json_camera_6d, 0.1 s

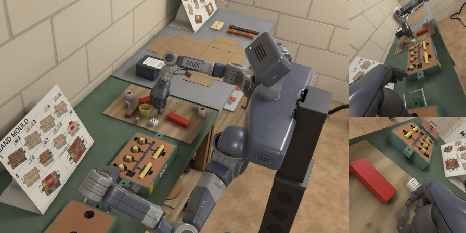R -61 -36 2013, -6 79 62, -38 55 -74, 20, tips 15 22 124, 15 71 125, 6 44 74, -10 40 66, -22 39 60. L -198 241 1373, -5 67 74, -8 74 -67, 96, tips 15 12 123, 21 -106 124, 4 -106 125, -13 -107 122, -28 -104 102. Base. Camera 2109, 7 -79 -61
{"right": {"position": [-0.061, -0.036, 2.013], "rotation": [0.921, 0.283, -0.267, -0.384, 0.551, -0.741], "gripper": 0.020, "thumb": [0.015, 0.022, 0.124], "index": [0.015, 0.071, 0.125], "middle": [0.006, 0.044, 0.074], "ring": [-0.010, 0.040, 0.066], "little": [-0.022, 0.039, 0.060]}, "left": {"position": [-0.198, 0.241, 1.373], "rotation": [0.995, 0.094, -0.018, -0.082, 0.737, -0.671], "gripper": 0.096, "thumb": [0.015, 0.012, 0.123], "index": [0.021, -0.106, 0.124], "middle": [0.004, -0.106, 0.125], "ring": [-0.013, -0.107, 0.122], "little": [-0.028, -0.104, 0.102]}, "base": [0.000, 0.000, 0.000]}

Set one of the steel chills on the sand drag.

{"right": {"position": [-0.062, -0.035, 2.013], "rotation": [0.921, 0.284, -0.266, -0.384, 0.551, -0.741], "gripper": 0.013, "thumb": [0.015, 0.027, 0.124], "index": [0.015, 0.066, 0.125], "middle": [0.006, 0.044, 0.074], "ring": [-0.010, 0.040, 0.066], "little": [-0.021, 0.039, 0.060]}, "left": {"position": [-0.198, 0.240, 1.374], "rotation": [0.995, 0.094, -0.018, -0.082, 0.737, -0.671], "gripper": 0.096, "thumb": [0.015, 0.012, 0.123], "index": [0.021, -0.106, 0.124], "middle": [0.004, -0.106, 0.125], "ring": [-0.013, -0.107, 0.122], "little": [-0.028, -0.104, 0.102]}, "base": [0.000, 0.000, 0.000]}
